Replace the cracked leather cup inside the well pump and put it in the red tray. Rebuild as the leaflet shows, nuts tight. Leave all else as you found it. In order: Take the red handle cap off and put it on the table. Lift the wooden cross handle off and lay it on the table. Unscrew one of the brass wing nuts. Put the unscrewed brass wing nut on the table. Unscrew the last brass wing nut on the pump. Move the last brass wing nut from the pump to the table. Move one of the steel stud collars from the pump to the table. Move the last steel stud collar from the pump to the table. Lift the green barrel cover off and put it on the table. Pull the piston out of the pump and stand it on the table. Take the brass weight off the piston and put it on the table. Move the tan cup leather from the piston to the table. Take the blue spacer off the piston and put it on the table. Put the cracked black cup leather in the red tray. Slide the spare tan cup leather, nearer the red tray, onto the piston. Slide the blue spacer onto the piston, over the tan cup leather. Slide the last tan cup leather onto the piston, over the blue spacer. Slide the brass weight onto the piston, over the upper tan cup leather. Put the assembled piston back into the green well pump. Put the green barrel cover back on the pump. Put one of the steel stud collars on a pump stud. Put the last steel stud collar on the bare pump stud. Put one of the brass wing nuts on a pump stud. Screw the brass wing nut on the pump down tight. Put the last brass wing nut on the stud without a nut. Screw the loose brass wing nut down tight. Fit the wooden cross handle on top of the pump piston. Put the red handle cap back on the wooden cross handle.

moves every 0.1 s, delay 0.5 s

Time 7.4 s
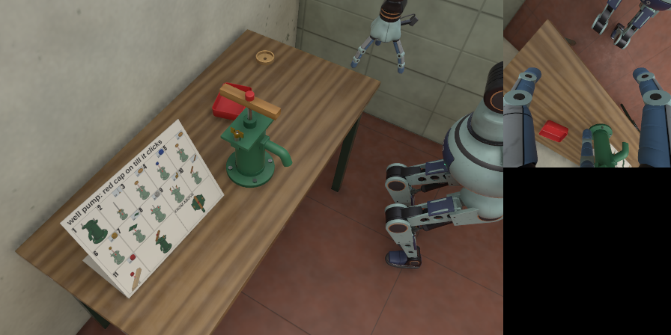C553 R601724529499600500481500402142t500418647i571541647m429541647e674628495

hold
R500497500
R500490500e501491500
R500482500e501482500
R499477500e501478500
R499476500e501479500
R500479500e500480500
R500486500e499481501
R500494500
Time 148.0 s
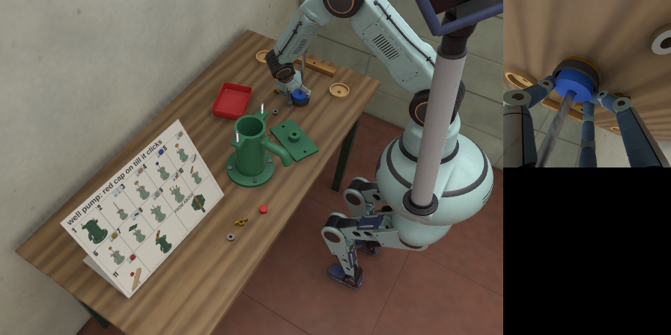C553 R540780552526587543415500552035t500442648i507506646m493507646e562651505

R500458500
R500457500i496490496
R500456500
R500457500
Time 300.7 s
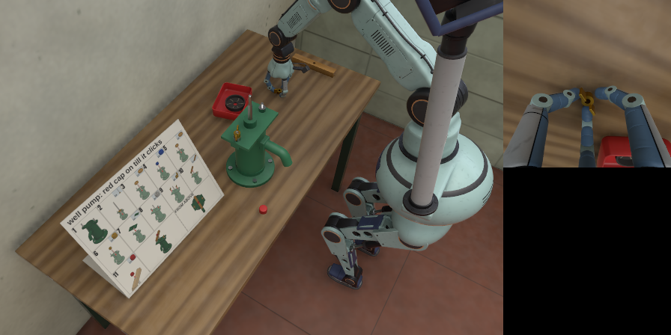C553 R527787561500600500433500426023t500482647i518510646m483510646e567659520

Rt500508496i490494495m510494495
Rt500513493i484491491m515492491
Rt500513493i483491490m516491490
Ri484491491
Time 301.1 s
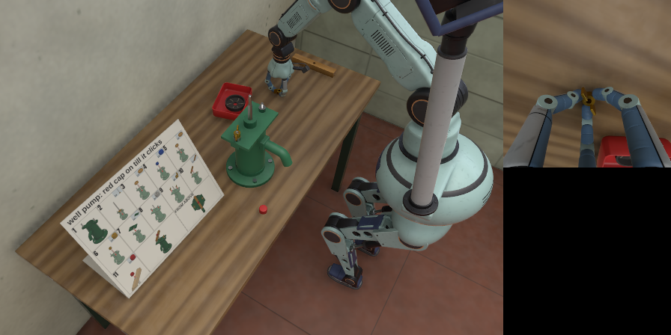C553 R527787561500600500433500426016t500486647i515509647m485509647e567659520

Rt500512494
hold
hold
R500489500
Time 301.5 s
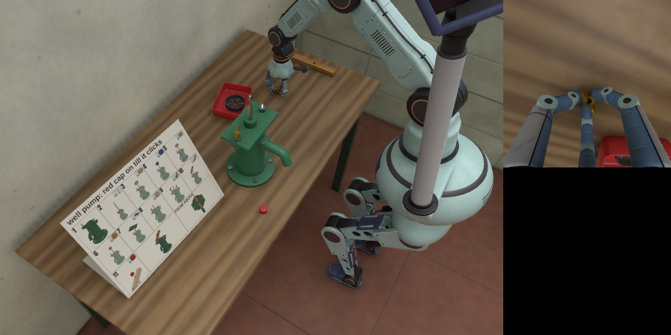C553 R527787561500600500433500426013t500488646i514508646m486508646e567659520

R499476499
R498464493500499500500
R495456486500498500500
R493453479500497500500
R492456475500497500500
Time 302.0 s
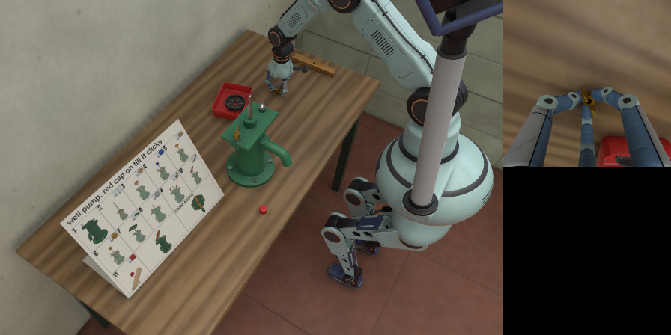C553 R527787561500600500433500426013t500488646i514508646m487508646e568658520

R490457471500497500500
R491460469
R490461466499498499500
R490462463499497499500
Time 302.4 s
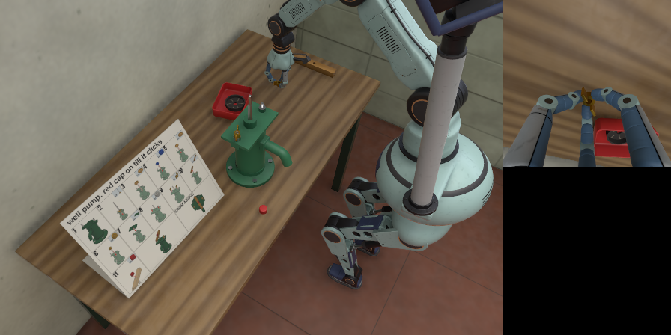C553 R526770557500600501434500425013t500488646i514508646m487508646e572646512

R490465461499497500500
R490467459499497500500
R490470457
R490473456500498500500
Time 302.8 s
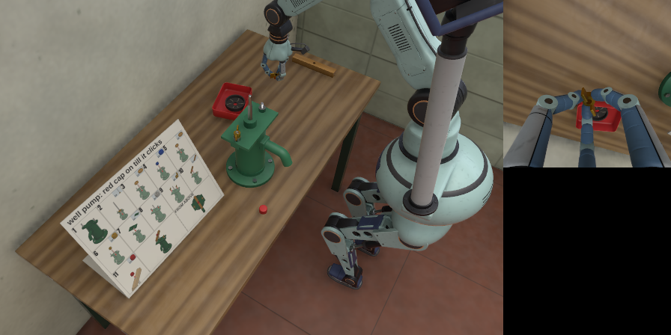C553 R522751544500600501437501422013t500488646i514508646m487508646e578635500

R490475455500497500500
R490477453499497500500
R490481452499497500500
R491484453i484492491m516491490
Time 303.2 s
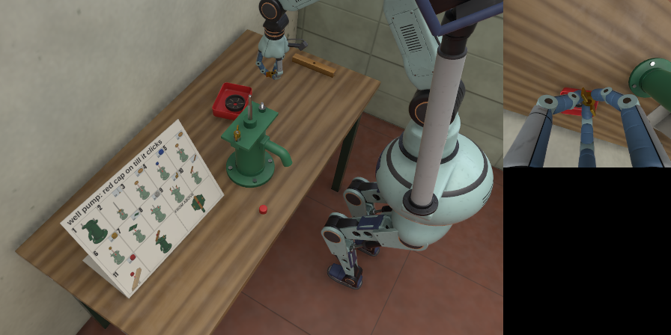C553 R518736526500600501440500420013t500488646i514508646m487508646e584628490

R492488458499498500500
R494493466499498500500
R496496477
R498498487
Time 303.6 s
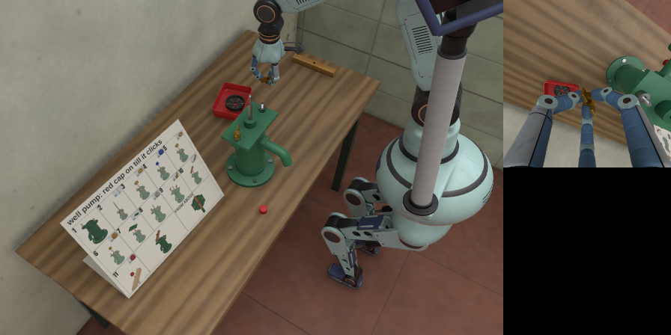C553 R513725506500600501444501417013t500488646i514508646m487508646e588624482

R499500494
hold
R500500500500499500500
hold
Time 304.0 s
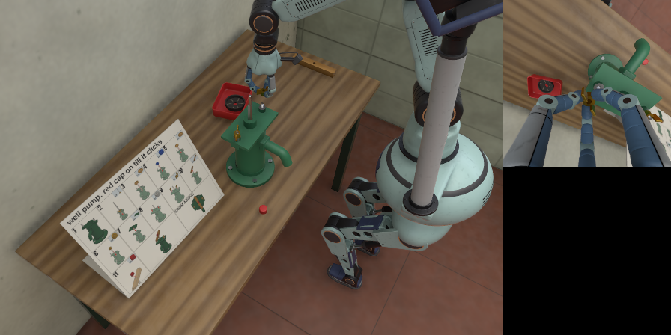C553 R510721488500600501446501416013t500488646i514508646m487508646e589623478

hold
hold
R500502500
R500505500
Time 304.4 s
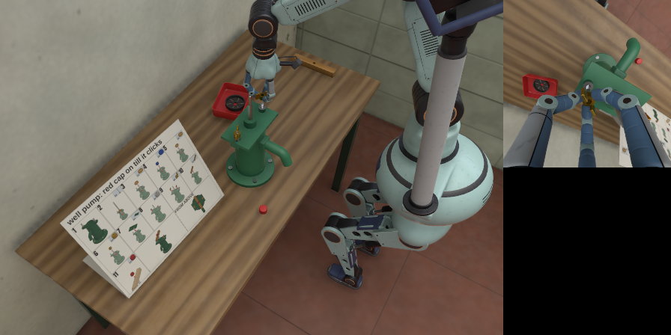C553 R510721486500600500446500416013t500488646i514508646m487508646e589623478

R500506501
R500505501
R500505500
R500506500
R499506500
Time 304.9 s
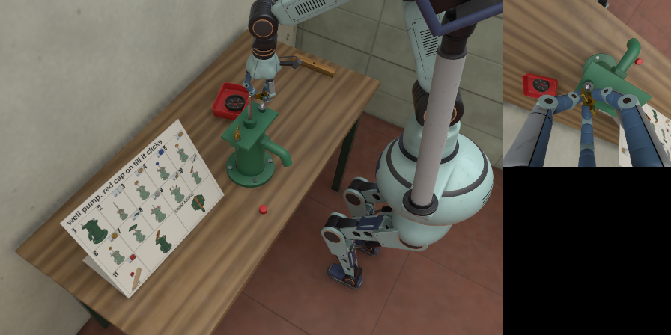C553 R510721486500600500447500415013t500488646i514508646m487508646e588623478

R500505500
R500505500
R500505500
R500505500
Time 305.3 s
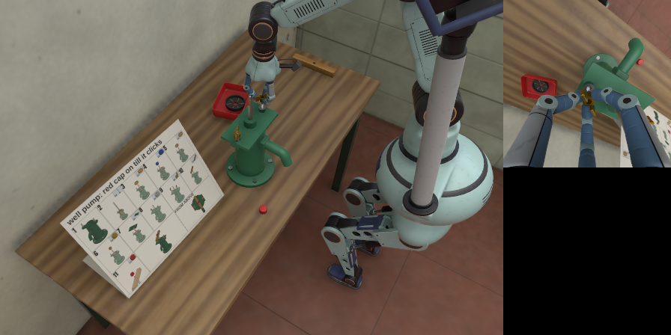C553 R510724486500600500447500415013t500488646i514508646m487508646e587623478

R500505500
R500505500t500511495i484493492m517491490
R500505500
hold
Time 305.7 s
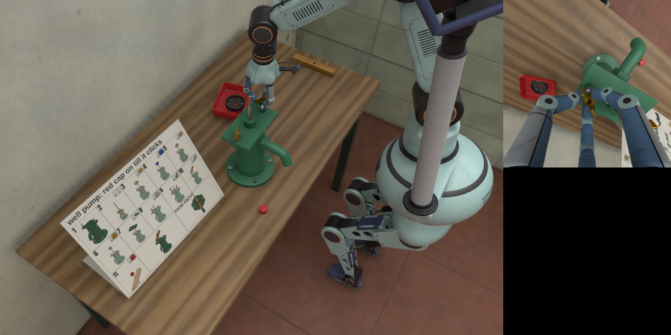C553 R510726486500600500447500415013t500488646i514508646m487508646e586624478

hold
R500500500
hold
Rt500509496i488494494m513493493
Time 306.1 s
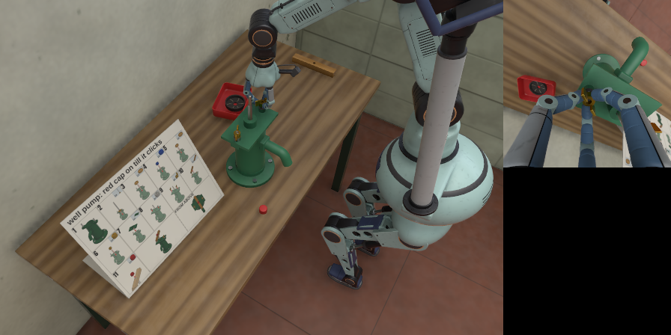C553 R510728486500600500447500415013t500488646i514508646m487508646e585624479

Rt500503499i496498498m505498498
Rt500499500i501501500m499500500
R501498500t500497500i503502500m497502500
R503495499t500495500i504502500m496502500
R504492498t500482500i513507500m487508500
R505491499t500484500i510505500m486509499
R506494506i507504500m487509499
R509498513t500497500m497502500
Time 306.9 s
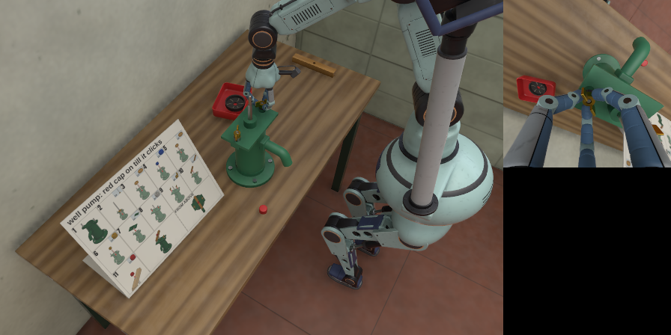C553 R510729486500600500447500415016t500487647i515509646m485508647e585624479

R519500513m502499500
R528500507
R526500490m503498500
R515500474
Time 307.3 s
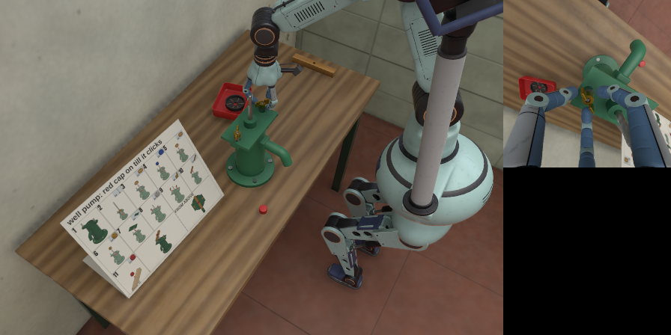C553 R512725487500600500447500415046t500470647i526515646m471517646e588623478

R495500471
R478500479
R471501499m501502501
R473502517m500503501
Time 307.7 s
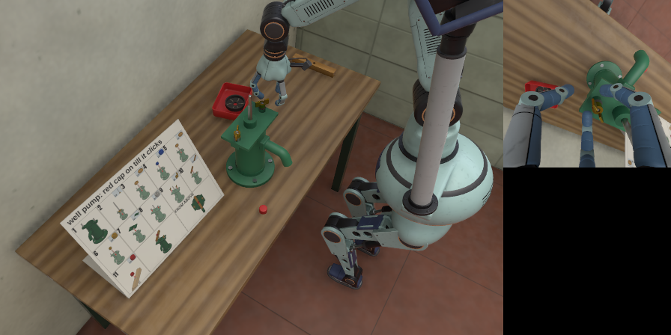C553 R521726490500600500446500416046t500469647i526515646m472516646e596620478

R491501528
R511500529m497501501
R526500515
R532500496m498498500
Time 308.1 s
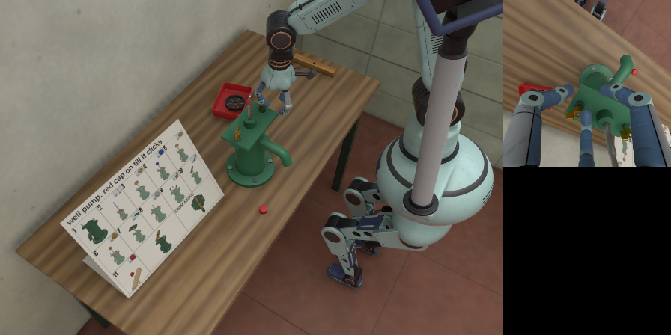C553 R517725480500600501446501416044t500469647i526515646m475513646e591621477

R520500478m500497500
R502500469m502498499
R483501476m503499499
R470501491
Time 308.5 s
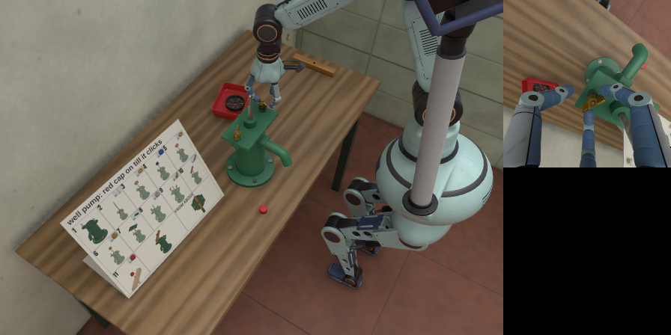C553 R517726491500600500447500416047t500469647i526515646m473518647e592621479

R472501511
R484501527m499503501
R505501530
R523500521m497501501
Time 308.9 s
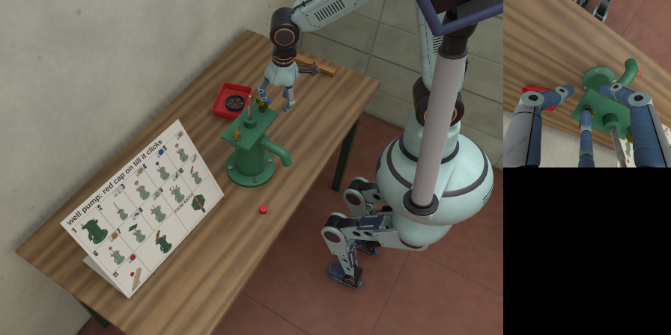C553 R521726481500600501446500416045t500469647i526515646m473513647e595620477

R530500501m498499500
R526500482m499497499
R508500471m501497499
R489500471m503498499
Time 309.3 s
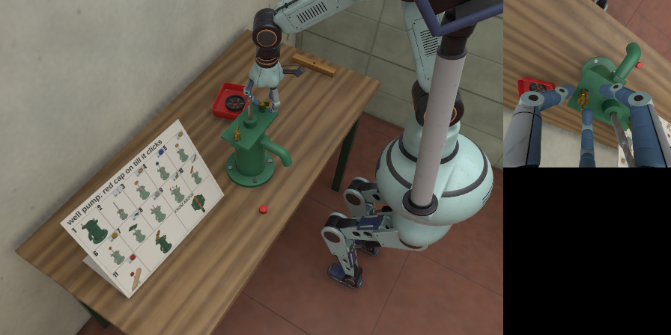C553 R513726489500600500447500415045t500469647i526515646m475517647e589623479

R474501486m503501500
R468502505m502502500
R479502523m500503501
R498501531m498502501
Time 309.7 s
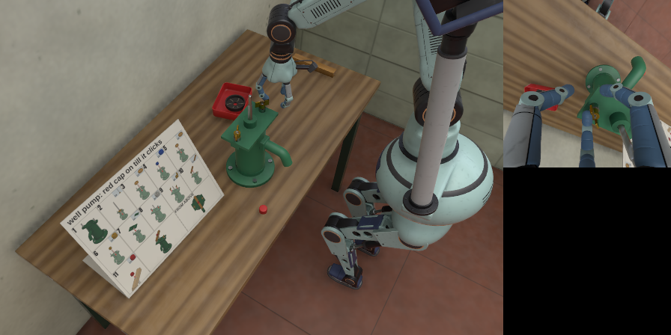C553 R523726486500600501446500416047t500469647i526515646m470515647e597619477

R519500524m497501501
R531500509
R528499488m499498500
R515500472
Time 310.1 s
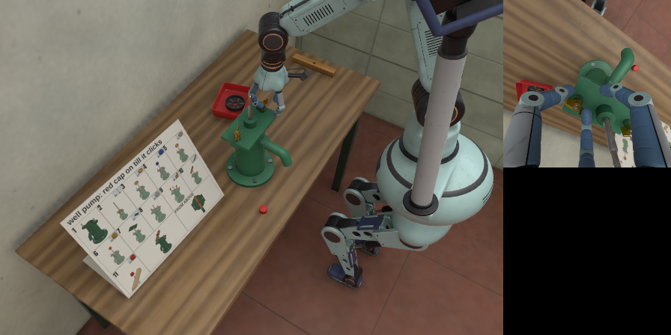C553 R512726483500600500447501416043t500469647i526515646m476514646e588623478

R494500471m502499499
R477501479m503500499
R471502500
R475503518m500502501
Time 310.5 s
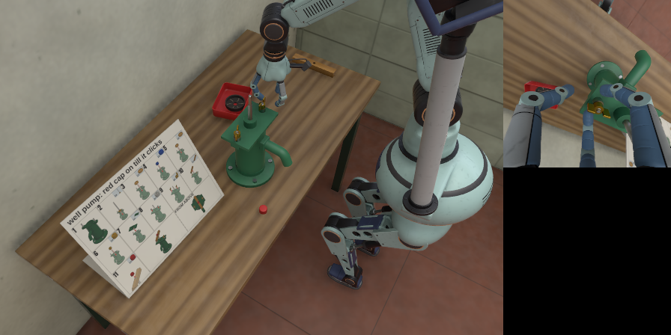C553 R521727490500600500446500416047t500469647i526515646m472517647e596620478

R490503523m498502501
R504502520m497501501
R510501513
R510502508m497498501
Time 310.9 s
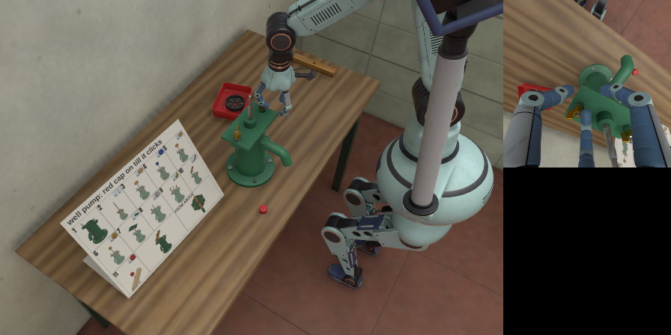C553 R517726480500600501446501416044t500469647i526515646m475513646e590622477

R507502505m499493501
Rm500490500
R503502502500501499500m501486500
Rm502484499
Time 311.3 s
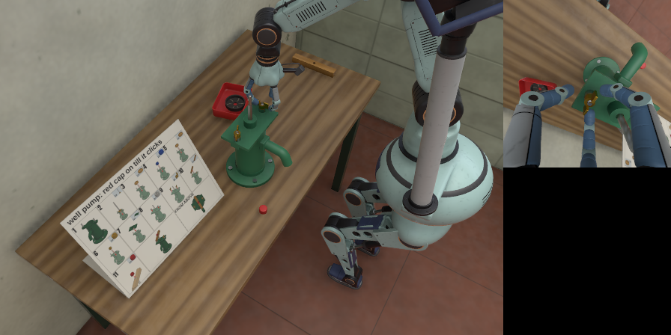C553 R514727488500600500447500415048t500469647i526515646m475524647e589622479

Rm502482499
R505503503m503481498
R507504503m503480498
R508503503m504479497
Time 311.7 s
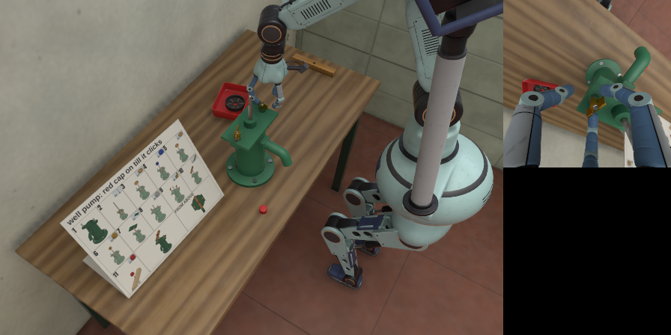C553 R515727489499600500447500415051t500469647i526515646m473528647e590622479

R509503504m505477497
R510503504m507475496
R511503504m509473496
R512503504m512471495
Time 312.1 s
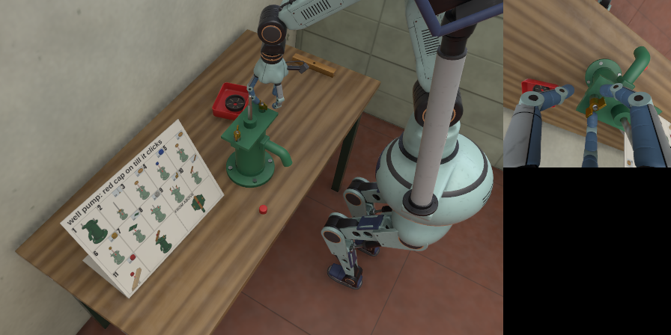C553 R515727489499600500447499415050t500469647i526515646m472526647e591622479

R512503504m514469493
R513504504m517466492
R514504504m520464490
R514504505m524461488
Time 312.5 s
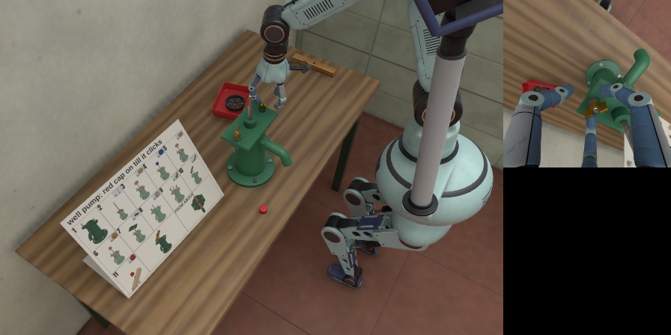C553 R517727489498600500447499415053t500469647i526515646m467528648e593621479

R502499501500500500500m527459487
Rm530457485
Rm529457482
Rm529459480
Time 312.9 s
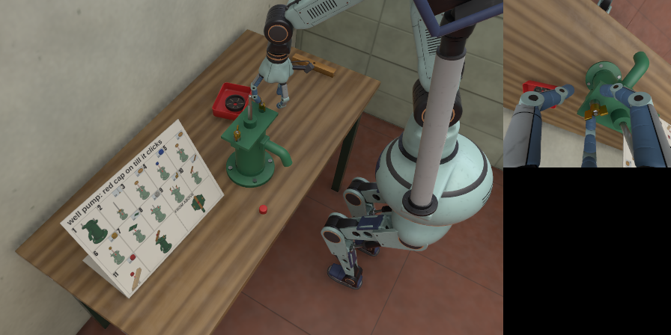C553 R519727489497600500447498415057t500469647i526515646m461530649e595620478

Rm530460478
Rm531460477
Rm531461476
R509500505
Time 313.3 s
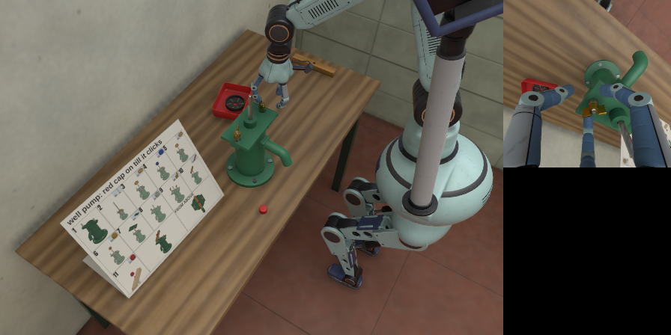C553 R518727489496600499449498414052t500469647i526515646m465522649e594620478

Rm530461477
hold
R509499504
R505499502501503498500
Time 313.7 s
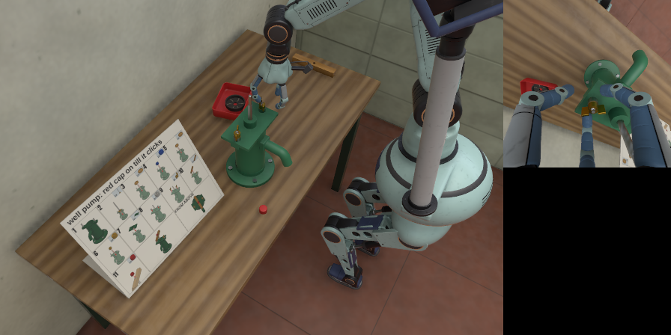C553 R517727488496600499449498414051t500469647i526515646m466520649e594620478

R501499501501504496500
R498499500
R498497498m526468478
R501494496m523471479
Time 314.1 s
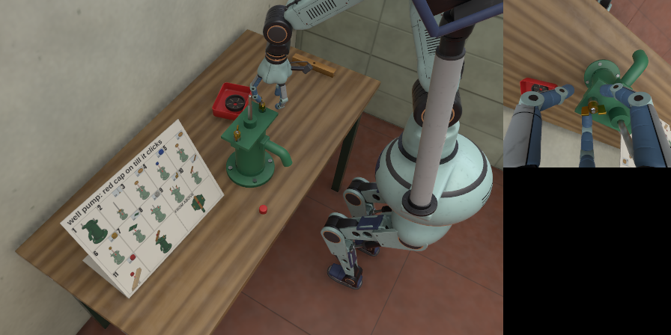C553 R517727488496600499449498414050t500469647i526515646m467519648e594621478

R502491494m521474480
R502486496m522478481
R502485499m520486485
R496487501m498510505
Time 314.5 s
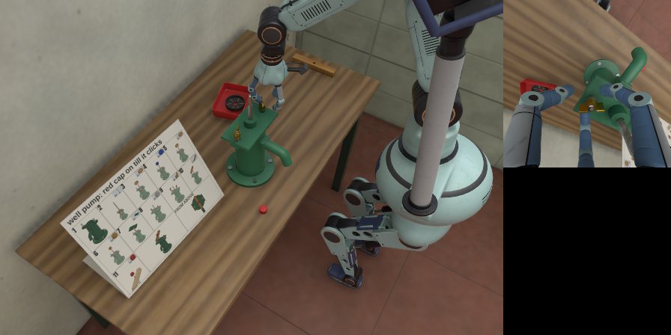C553 R514727487500600500447500415043t500469647i526515646m474509646e590622478

R491492501m484525516
R493496500m481525516
R498499500m487517508
Rm495511503
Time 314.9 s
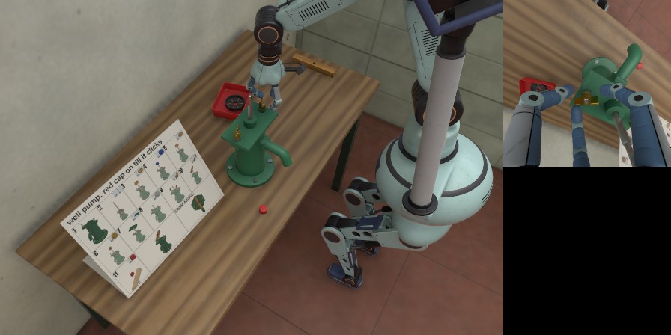C553 R514723485500600500446500416037t500469647i526515646m489485631e591622478

hold
hold
R504502504
R509505508
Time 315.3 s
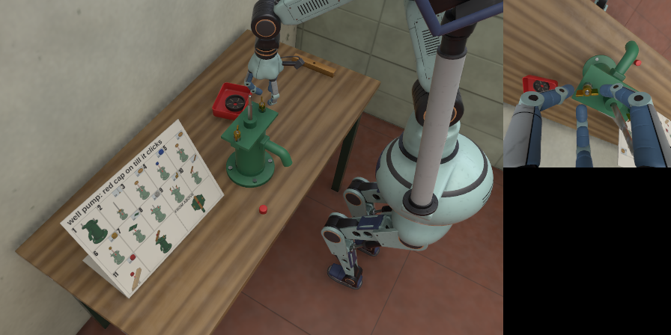C553 R511720485500600500446500416041t500469647i526515646m477507645e590622478

R511509508
R510512507
R505512504
R502511502
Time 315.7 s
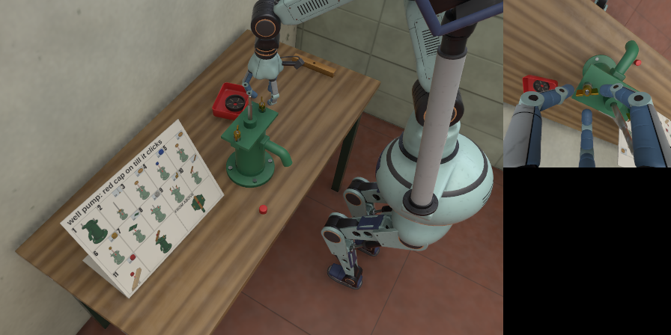C553 R512720486500600500446500416045t500469647i526515646m474515646e590622478

R502509500m499500501
Rm498500502
R502507500
Rm498500503
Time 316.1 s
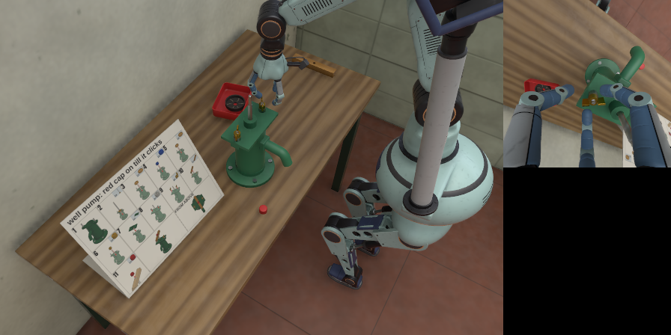C553 R516725489500600500446500416045t500469647i526515646m474515646e592621479

hold
R502509500m497500504
R503511501
R504513501
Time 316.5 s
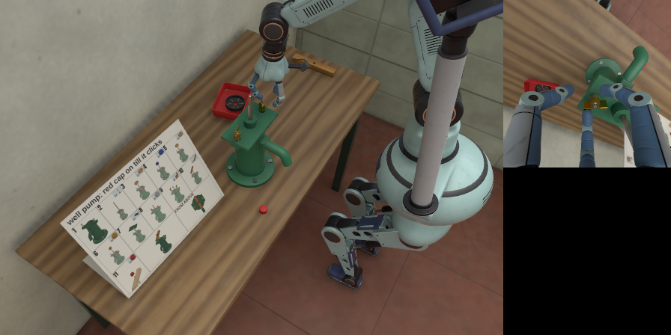C553 R516725489498600500446499416045t500469647i526515646m475515644e592621479

R506513500m496500505
R508513500
R509513500m497499505
R510514500m498498505
R510514500
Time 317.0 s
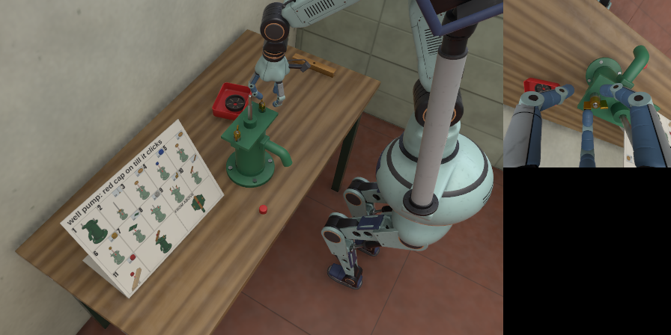C553 R516725489497600500446498416045t500469647i526515646m475516644e592621479

R510515500m502495504
R510515500m505493503
R510515500m507491502
R510516500m511489501
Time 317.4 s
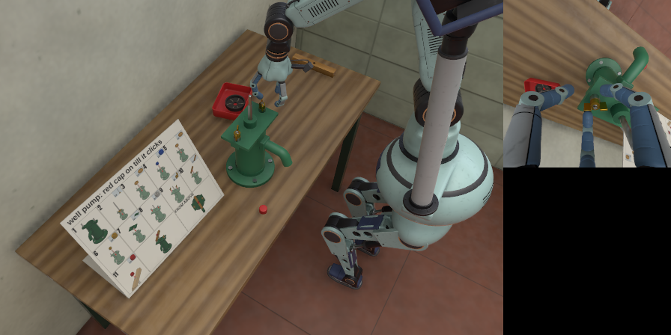C553 R517725489495600500446498416049t500469647i526515646m469519646e595620478

R510516501m514487500
R509516501m518485499
Rm521482497
Rm524480496
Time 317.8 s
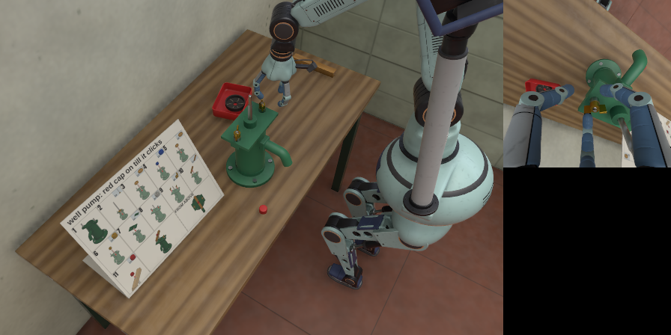C553 R520725489494600500446497416054t500469647i526515646m463523649e598619478

Rm526479494
R505515500m528477493
R499513501499500491500m530476492
R491510501499500490500m531475490
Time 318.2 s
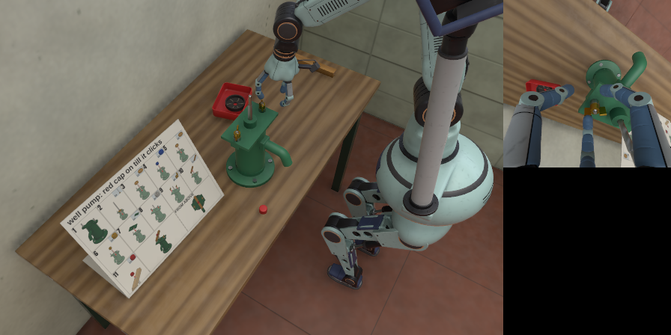C553 R521725489493600500446496416056t500469647i526515646m461524649e599619478

R486510501m530476489
R485512501500501492500m526478489
R492517501
R500520501500500495500m512486494
R505518501500500495500m506490499
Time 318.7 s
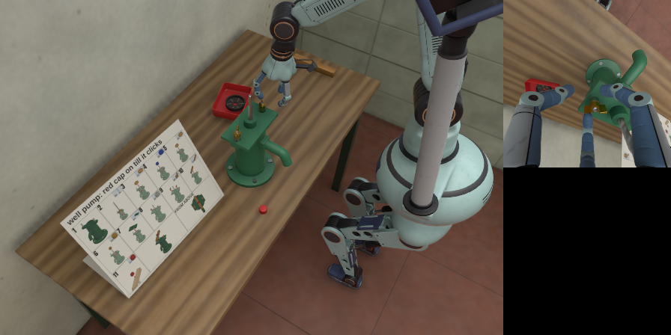C553 R518725489495600500447497416048t500469647i526515646m470519648e595620478

Rm502492503
Rm498494506
Rm496496507
Rt500498500i502501500m497498503
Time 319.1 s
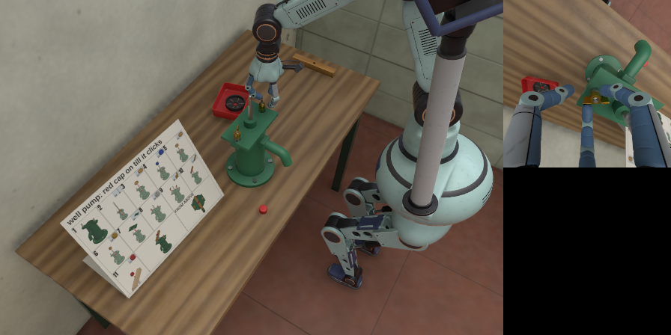C553 R511727489499600500446499416034t500469647i526515646m488507639e588623479

Rm497500501
R502501500500501500500t500499500m497501500
Rm497502500
R501500501500500500500m497502500
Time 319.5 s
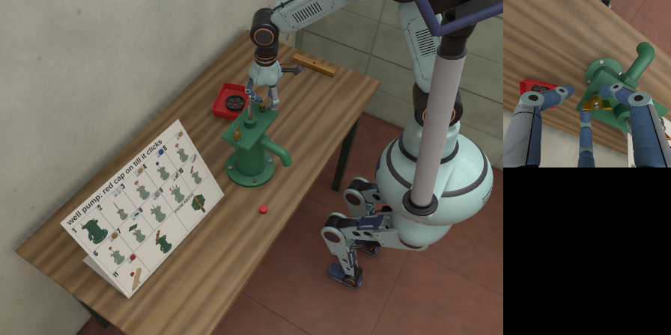C553 R512730489502600500446501416039t500469647i526515646m480507646e586624480

Rm497503500
Rm497505499
R502500500m498505499
R503500500
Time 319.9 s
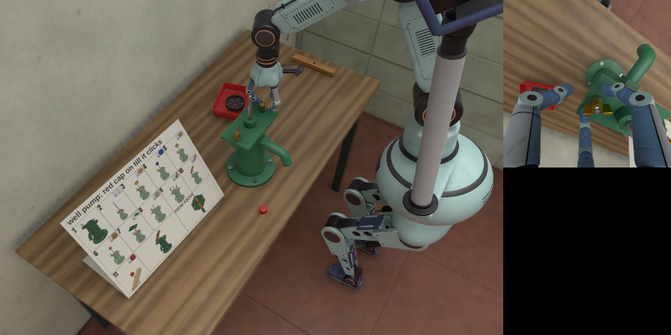C553 R513731489502600500446501416045t500467647i528516647m475509647e586624480

R503500500m499502500
hold
hold
hold
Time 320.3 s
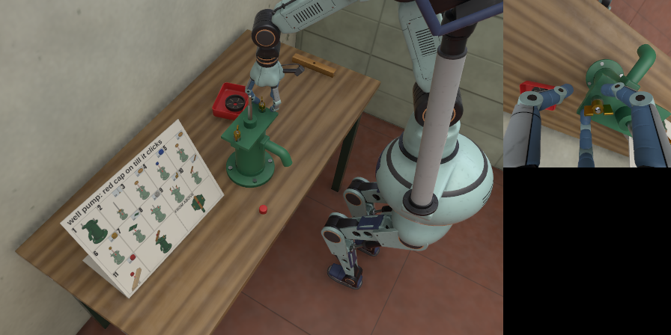C553 R514731490502600500446501416048t500468647i528516647m473514646e586624480

R499499499
R499497499
R500495499501500501500
R500494499
R502497499500499501500
